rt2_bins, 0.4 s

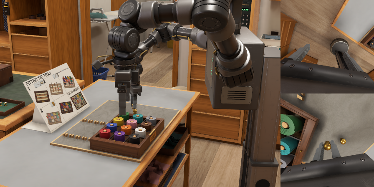R 491 -417 93, 1 0 -100, 38 -92 1, 23. L 449 473 445, 0 0 -100, 0 -100 0, 110. Base. Camera 329 1628 894, 6 -94 -34, -100 -6 0

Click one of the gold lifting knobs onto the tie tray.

0 98 185 142 129 128 176 224 128 128 128 128 128 128 0 128 128 128
